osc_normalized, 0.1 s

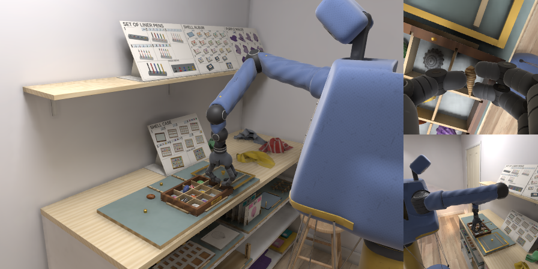R 579 -173 74, 0 -18 -98, -98 -18 4, 8, tips 0 -17 159, 15 14 161, -15 13 160. Base. Camera -80 1105 772, 50 -81 -30, -85 -53 3

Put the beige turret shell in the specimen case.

[0.000, -0.001, -0.006, 0.000, 0.000, 0.000, 1.00, 0.000, 0.000, 0.000, 0.000, 0.000, 0.000, 0.000, 0.000, 0.000, 0.000, 0.000, 0.000]
